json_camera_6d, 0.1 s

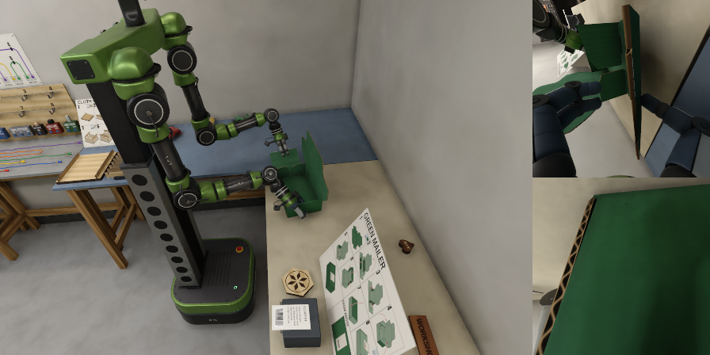R 175 149 1336, 68 50 54, -16 -62 77, 7, tips 0 -15 129, 12 11 129, -12 8 130. L 105 -99 1533, 29 88 -38, 21 33 92, 47, tips 0 33 130, 12 -32 131, -12 -32 131. Base. Camera 992, -10 -77 -63
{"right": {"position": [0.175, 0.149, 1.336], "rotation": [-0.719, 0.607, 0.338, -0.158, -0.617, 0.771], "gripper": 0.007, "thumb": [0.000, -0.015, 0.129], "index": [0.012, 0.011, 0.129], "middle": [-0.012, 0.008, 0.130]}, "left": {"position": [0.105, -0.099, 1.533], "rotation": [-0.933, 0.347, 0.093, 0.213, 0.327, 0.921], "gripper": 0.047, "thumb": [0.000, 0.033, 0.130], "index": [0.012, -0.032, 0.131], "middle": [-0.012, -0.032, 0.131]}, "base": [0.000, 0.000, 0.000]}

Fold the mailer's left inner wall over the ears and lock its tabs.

{"right": {"position": [0.175, 0.149, 1.338], "rotation": [-0.716, 0.609, 0.341, -0.156, -0.616, 0.772], "gripper": 0.000, "thumb": [0.000, -0.010, 0.127], "index": [0.012, 0.011, 0.129], "middle": [-0.012, 0.004, 0.129]}, "left": {"position": [0.105, -0.105, 1.499], "rotation": [-0.932, 0.348, 0.098, 0.236, 0.378, 0.895], "gripper": 0.047, "thumb": [0.000, 0.032, 0.130], "index": [0.012, -0.032, 0.131], "middle": [-0.012, -0.032, 0.131]}, "base": [0.000, 0.000, 0.000]}
